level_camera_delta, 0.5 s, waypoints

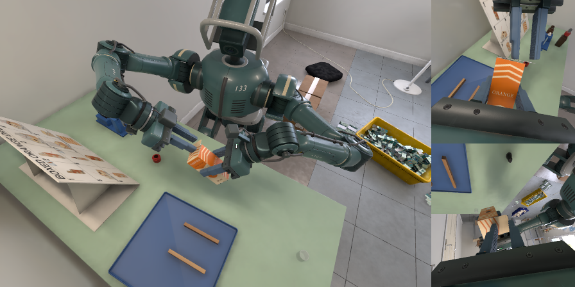R -45 417 329, 75 66 -1, 1 0 100, 24. L -1 462 291, -78 63 6, 18 13 98, 44. Base. Camera 672, 4 78 62, 100 -5 0

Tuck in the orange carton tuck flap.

R495497480487515500537 L500499501500500500498 B500500500
